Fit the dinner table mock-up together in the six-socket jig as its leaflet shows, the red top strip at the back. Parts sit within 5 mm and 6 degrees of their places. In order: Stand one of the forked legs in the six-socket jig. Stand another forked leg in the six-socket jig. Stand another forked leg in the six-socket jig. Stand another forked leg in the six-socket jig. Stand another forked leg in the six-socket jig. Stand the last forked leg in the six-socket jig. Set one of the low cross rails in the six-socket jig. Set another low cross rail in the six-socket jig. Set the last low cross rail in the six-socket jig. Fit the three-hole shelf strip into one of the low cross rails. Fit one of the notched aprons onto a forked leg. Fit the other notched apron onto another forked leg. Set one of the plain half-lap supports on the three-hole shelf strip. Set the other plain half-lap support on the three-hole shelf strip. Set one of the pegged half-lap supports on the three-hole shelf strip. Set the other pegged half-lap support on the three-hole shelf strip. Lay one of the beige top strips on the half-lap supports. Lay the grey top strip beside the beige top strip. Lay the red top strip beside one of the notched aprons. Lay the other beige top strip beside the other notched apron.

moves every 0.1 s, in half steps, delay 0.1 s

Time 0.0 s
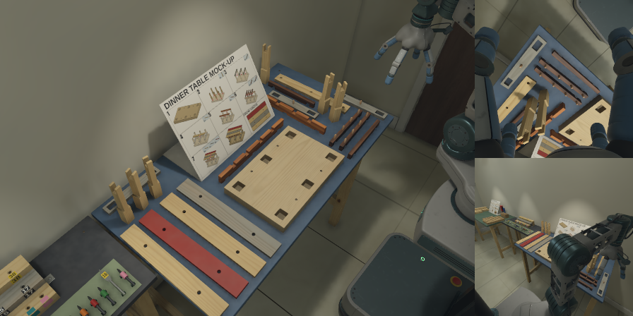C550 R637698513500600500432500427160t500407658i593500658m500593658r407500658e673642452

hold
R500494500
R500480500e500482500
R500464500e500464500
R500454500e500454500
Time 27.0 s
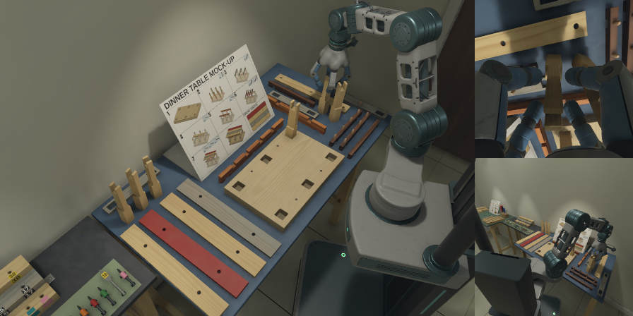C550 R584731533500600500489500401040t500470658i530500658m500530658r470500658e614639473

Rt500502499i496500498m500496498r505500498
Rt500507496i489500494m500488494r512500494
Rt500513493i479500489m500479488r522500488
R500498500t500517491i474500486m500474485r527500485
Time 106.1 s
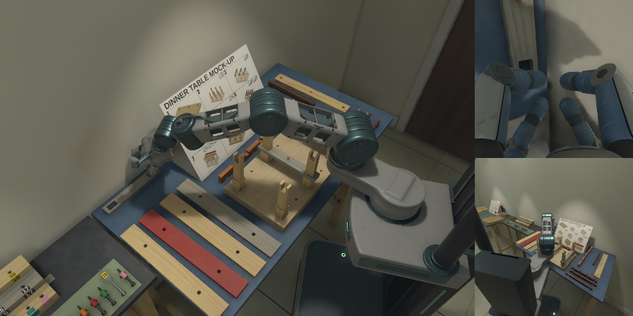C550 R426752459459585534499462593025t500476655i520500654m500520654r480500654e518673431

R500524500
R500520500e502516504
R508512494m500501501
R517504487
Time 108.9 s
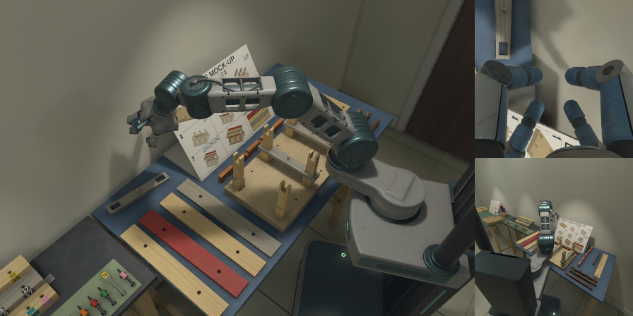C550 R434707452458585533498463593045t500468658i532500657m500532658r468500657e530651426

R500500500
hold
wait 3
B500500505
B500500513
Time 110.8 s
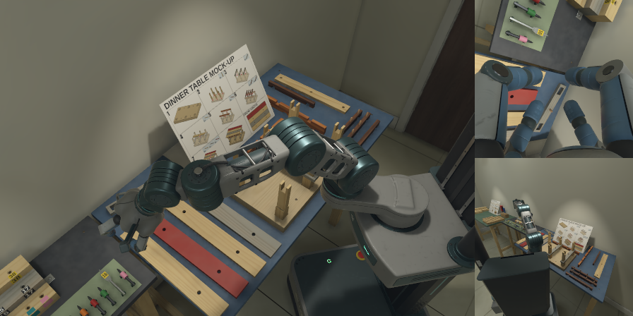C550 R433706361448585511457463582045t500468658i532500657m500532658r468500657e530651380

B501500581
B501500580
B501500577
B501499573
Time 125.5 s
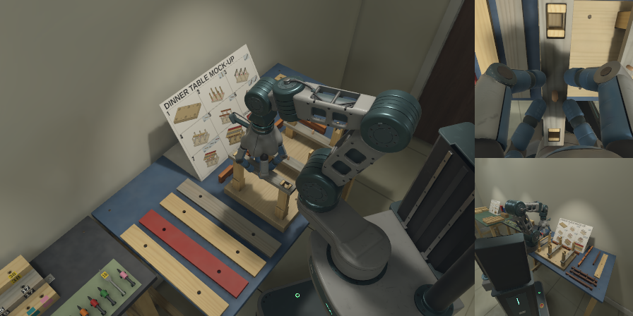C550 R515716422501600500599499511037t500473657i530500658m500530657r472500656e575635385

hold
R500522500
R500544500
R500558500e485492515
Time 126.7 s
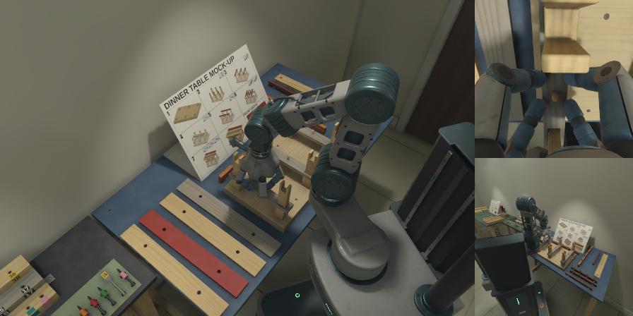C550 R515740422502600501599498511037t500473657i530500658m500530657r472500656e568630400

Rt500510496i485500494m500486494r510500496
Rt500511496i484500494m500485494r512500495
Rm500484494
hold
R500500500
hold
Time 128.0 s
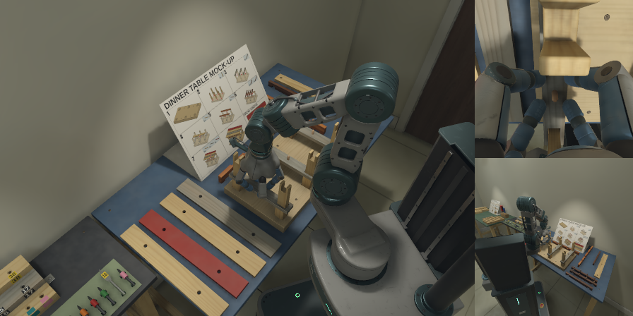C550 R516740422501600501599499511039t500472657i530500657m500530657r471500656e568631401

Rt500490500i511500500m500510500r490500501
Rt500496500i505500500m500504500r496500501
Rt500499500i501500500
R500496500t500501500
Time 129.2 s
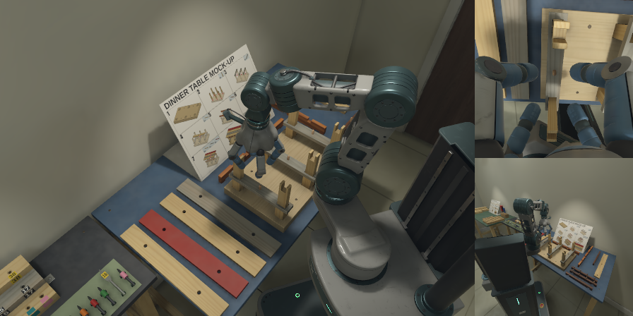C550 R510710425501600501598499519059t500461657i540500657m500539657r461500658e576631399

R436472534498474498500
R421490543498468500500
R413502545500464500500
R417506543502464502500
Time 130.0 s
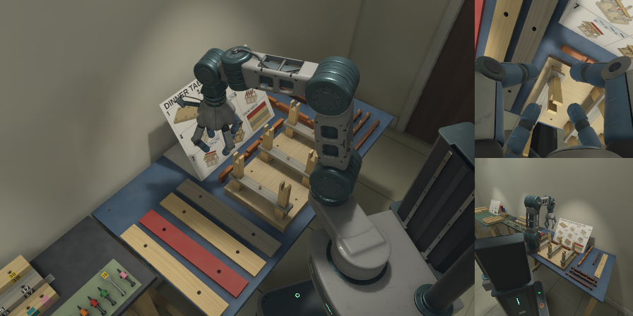C550 R484708439501600500584499555059t500461657i540500657m500539657r461500658e548632409

hold
hold
hold
B496500500
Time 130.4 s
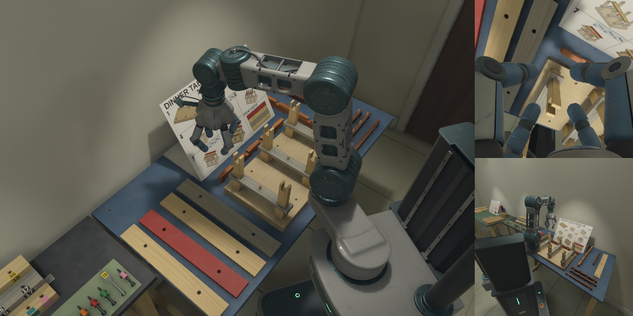C550 R484708439500600500584500555059t500461657i540500657m500539657r461500658e548632408

B485500500
R502500500 B470500500
B457500500
B448500500
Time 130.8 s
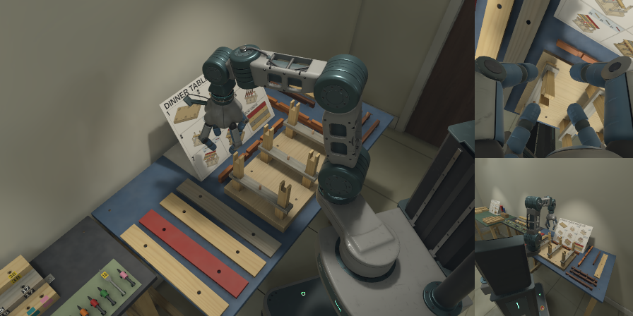C550 R493708441501600500584499555059t500461657i540500657m500539657r461500658e555632410

B444500500
B446500500
B452500500
B463500500
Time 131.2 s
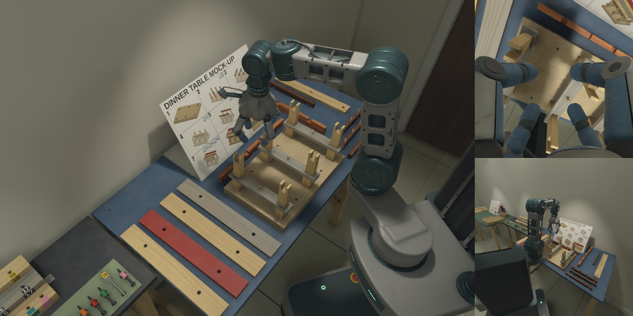C550 R516708448500600500584500555059t500461657i540500657m500539657r461500658e577632417

B478500500
hold
hold
hold
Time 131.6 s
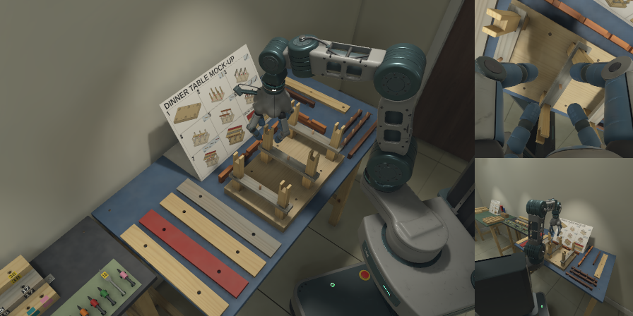C550 R523708450500600500584500555059t500461657i540500657m500539657r461500658e587632420

hold
hold
hold
hold
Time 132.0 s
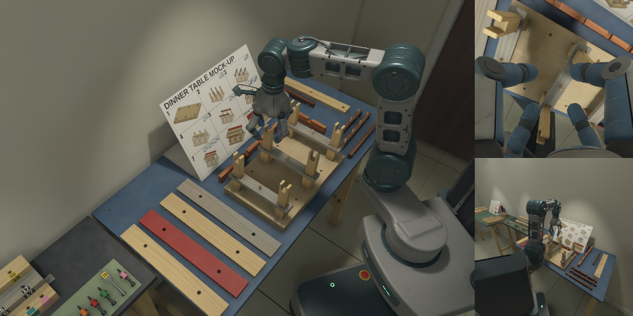C550 R523708450500600500584500555059t500461657i540500657m500539657r461500658e587632420

hold
B501500496
B502500486
B503500473
R502500502 B505500462
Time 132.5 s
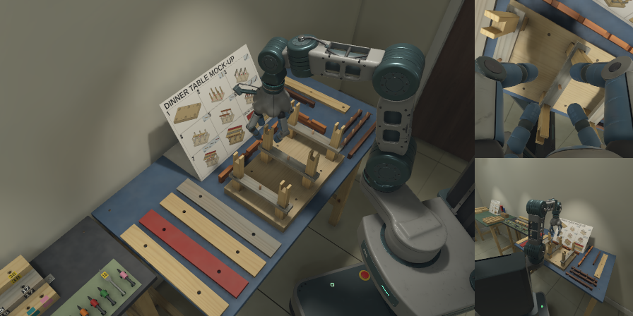C550 R523708452500600500585500553059t500461657i540500657m500539657r461500658e587632420

B506500452
B507500443
B508499435
B510499430
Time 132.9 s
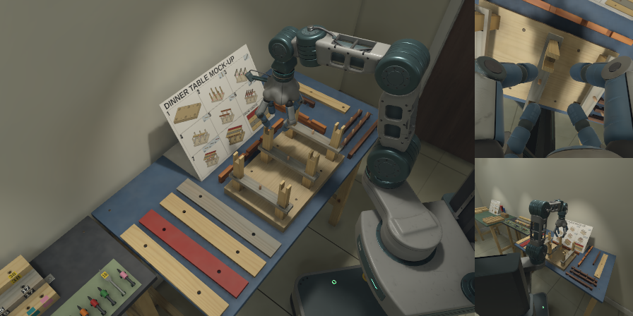C550 R534708468500600500592500539059t500461657i540500657m500539657r461500658e593632427

R500500502 B510499426
B510499423
B511499422
B511499423
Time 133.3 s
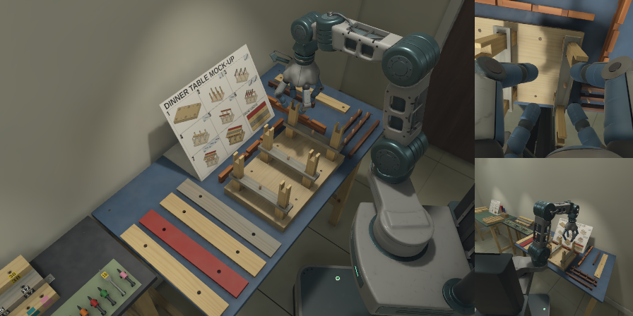C550 R553708487500600500599500517059t500461657i540500657m500539657r461500658e600632434

B510499426
B509499430
B508499437
B507499445
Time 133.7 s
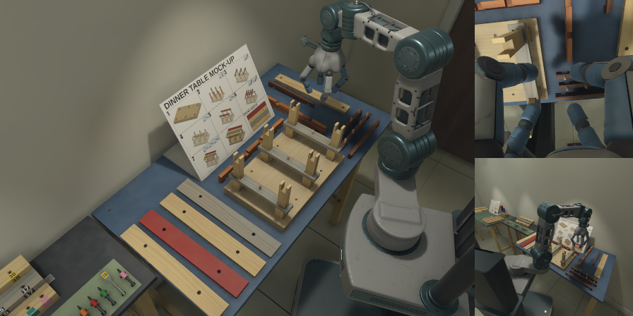C550 R574708501500600500600500495059t500461657i540500657m500539657r461500658e609632438

R498500498 B506500455
B505500465
B504500475
B502500486
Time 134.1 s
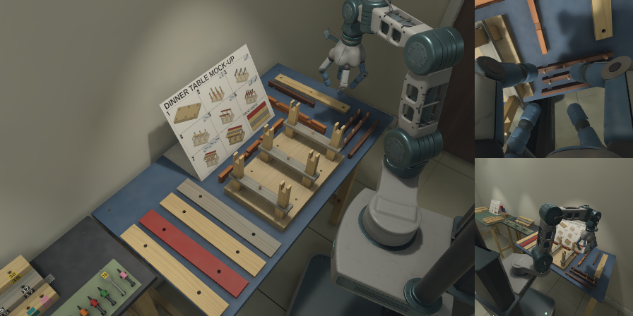C550 R586708506500600500599500483059t500461657i540500657m500539657r461500658e613632439

R498500500
hold
hold
hold
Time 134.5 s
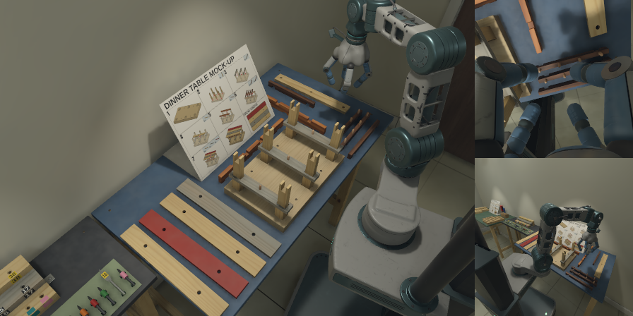C550 R589708507500600500598500481059t500461657i540500657m500539657r461500658e613632440

hold
R495518522500496500500
R487538545500492500500
R482556569500490500500
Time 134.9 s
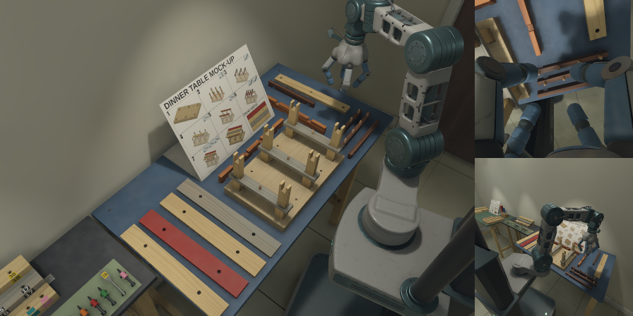C550 R588710509500600500598500483059t500461657i540500657m500539657r461500658e613632441

R479564579500488500500
R479568583500486500500
R479570587502486500500
R477570587502486502500
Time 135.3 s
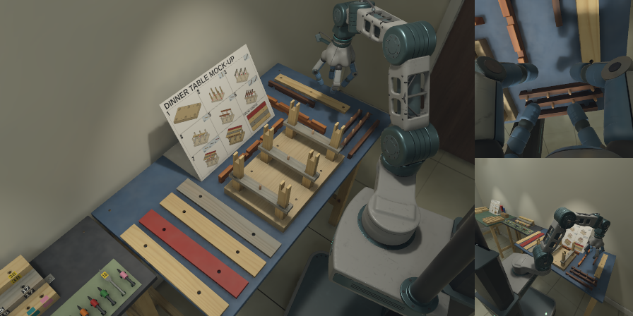C550 R583725528500600499600499493059t500461657i540500657m500539657r461500658e604642462

R477570585504486502500
R479570585504486500500
R479570585502486500500
R477572585502486500500
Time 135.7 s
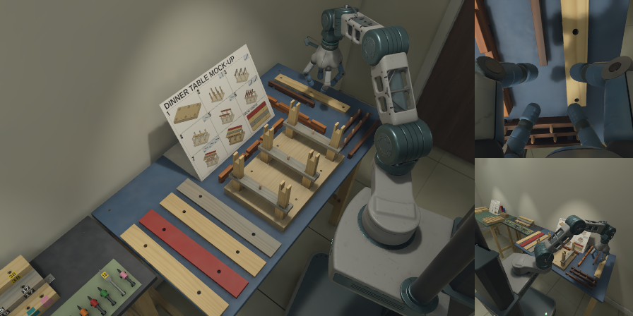C550 R578740546500600499600500503059t500461657i540500657m500539657r461500658e597657479

R479572579502486500500
R485564557504490500500
R490554535504494500500
R495530518
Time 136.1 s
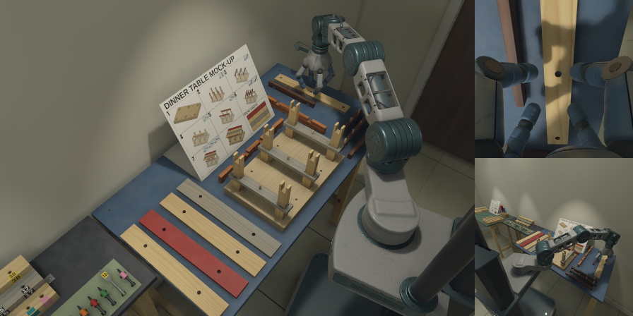C550 R575752558500600499599500510059t500461657i540500657m500539657r461500658e592672489

R500510508
hold
hold
hold
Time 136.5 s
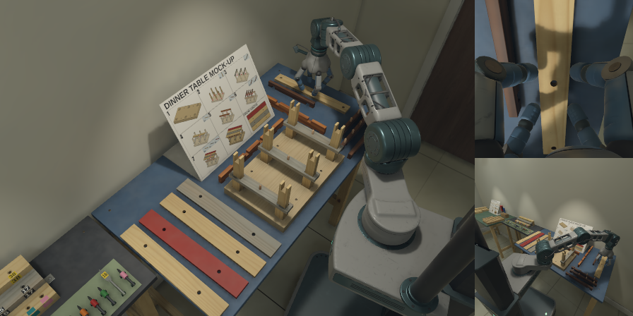C550 R575755559500600500599500511059t500461657i540500657m500539657r461500658e591676490

R500510500
R500522500
R500526500
R500520502e504516504
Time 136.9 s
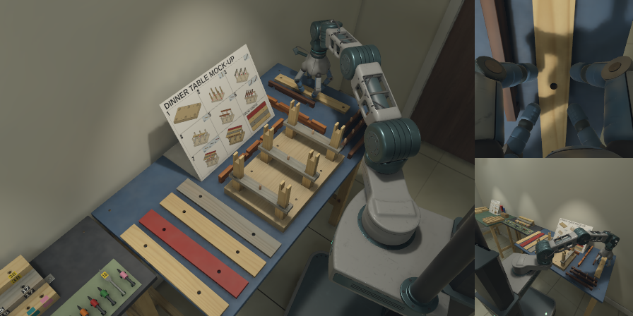C550 R575758559500600500599500511059t500461657i540500657m500539657r461500658e591677491

R500510500
hold
hold
hold
Rt500510500i489500500m500490500r506500499
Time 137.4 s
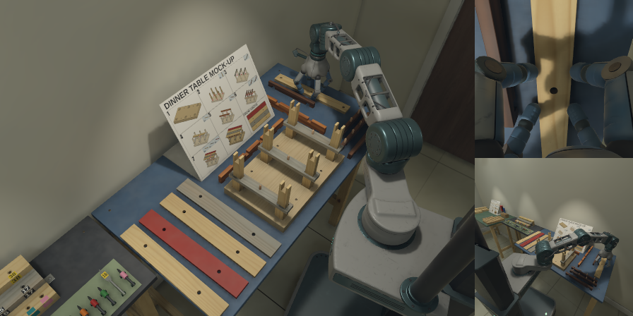C550 R575760559500600500599500511060t500461657i540500657m500539657r461500658e591678491

Rr506500500
Rt500500501i498500500m500495500
Rt500496500i503500500m500499500r505500500
Rt500504498i495500498m500496498r503500499
Rt500509498i488500497m500490497r509500497
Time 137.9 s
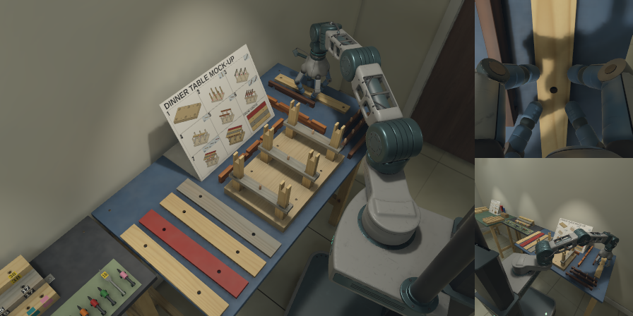C550 R575759559500600500599500511051t500465657i535500658m500535658r465500658e591678491

Rt500513496i482500494m500484494r515500494
Rt500513496i481500494m500482494r517500494
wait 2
R500502500
R500496500
R500476498
R498448494498498500500
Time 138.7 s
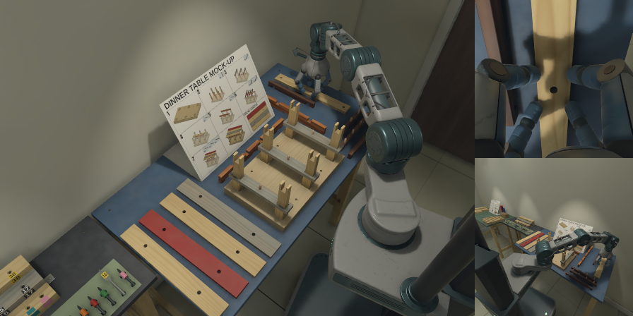C550 R575759559500600500599500511051t500465658i535500658m500535658r465500658e592678491

R493424480500492500500
R488410461500484500500
R485406441500478500500
R484410429498472500500e518420441
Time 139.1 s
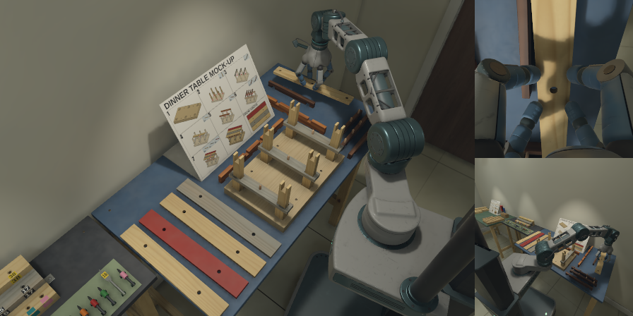C550 R573740552500600501598500521051t500465658i535500658m500535658r465500658e593662483

R483414423498470500500
R485416421498470500500
R485420419498468500500
R485424415498466500500
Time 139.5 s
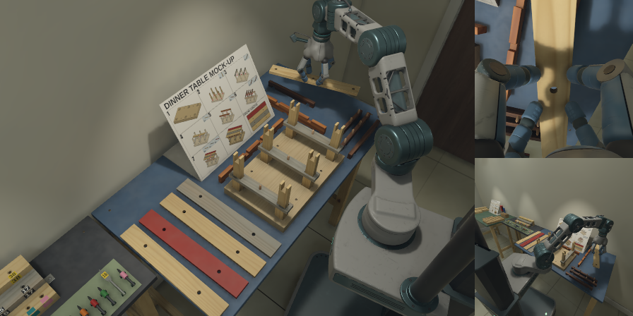C550 R569723536500600501591500542051t500465658i535500658m500535658r465500658e596647469

R485430409498464500500
R484436405498464500500
R482442401498462500500
R484448401498460500500
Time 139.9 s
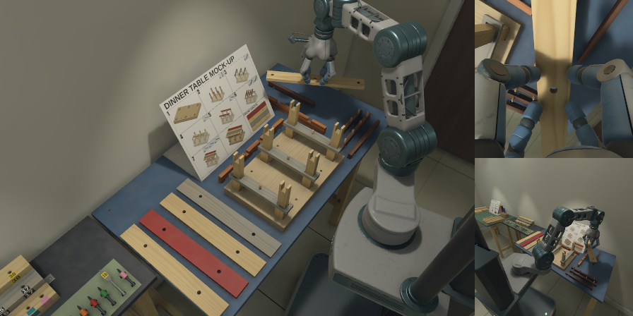C550 R567711519499600501579500562051t500465658i535500658m500535658r465500658e600639457

R484460401498460500500e530476436
R480476401498462500500e529482442
R478490401498462498500e527486446
R474496402498460498500
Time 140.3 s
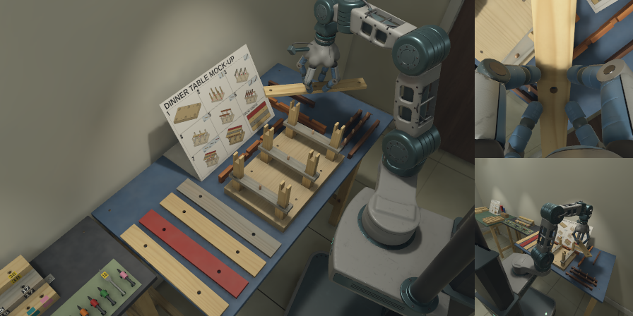C550 R563704498499600501558499581051t500465658i535500658m500535658r465500658e606633442

R472498402498460500500
R468500404498460500500
R464506406498460500500
R457514409498462500500
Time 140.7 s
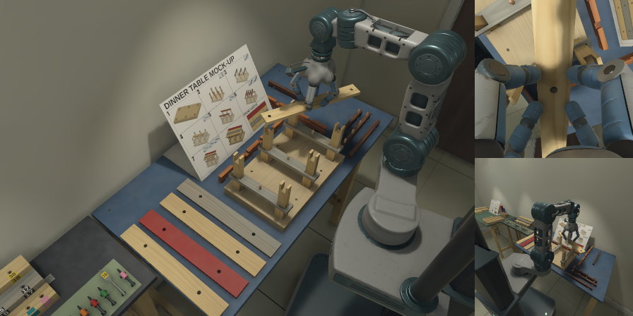C550 R557704478500600501532499595051t500465658i535500658m500535658r465500658e611631431

R455534415498464500500
R455556421498466500500
R454572429498466500500
R454580435498468500500
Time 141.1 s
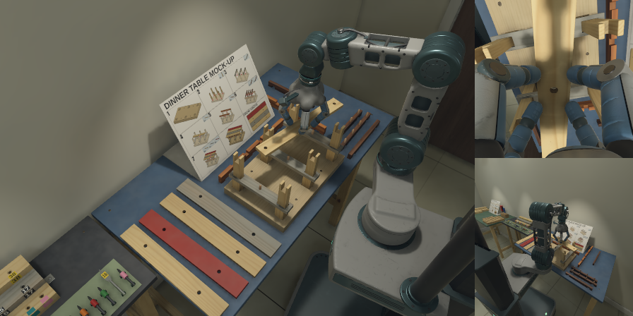C550 R548713460500600501507499600051t500465658i535500658m500535658r465500658e611630429

R461576448498474500500
R472566466498484502500
R485546483500492502500
hold
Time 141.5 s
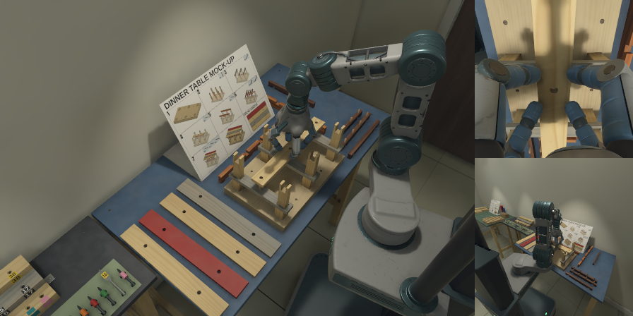C550 R540729451500600500491500600051t500465658i535500658m500535658r465500658e602631431

hold
hold
R500500500
hold
R500504500498498500500
